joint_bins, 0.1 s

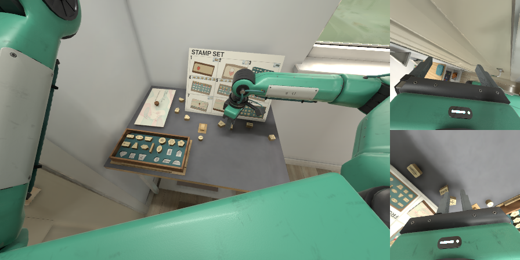R joints 88 58 -95 121 -94 85 21, 488 -258 64, 0 1 -100, -67 75 1, 27. L joints 118 -16 4 79 -140 -113 -73, 238 294 767, -39 76 -52, 68 -15 -72, 110. Torso joints 537. Base. Head -12 52. Camera 128 -18 541, 60 -13 -79, -21 -98 0

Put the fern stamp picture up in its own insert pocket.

126 138 129 123 128 127 97 62 128 128 128 128 128 128 128 255 128 128 128 128 128 128
